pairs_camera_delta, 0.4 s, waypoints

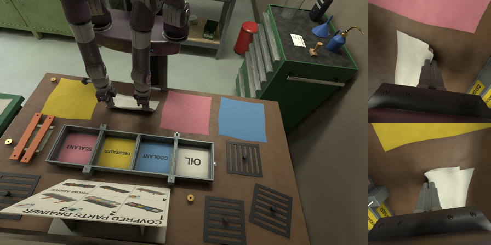R -368 -92 931, -8 53 85, 9 -84 53, 2. L -191 -74 936, -8 52 85, -8 84 -53, 3. Base. Camera 812, 8 -53 -85

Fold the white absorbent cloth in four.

R: position x=-3 y=+22 z=+3 rotation rx=-0.2 ry=+0.0 rz=+0.0 grip=-1 | L: position x=-4 y=+22 z=+2 rotation rx=-0.2 ry=-0.1 rz=+0.0 grip=-2 | base forward=+0 left=+0 turn_left=+0.0
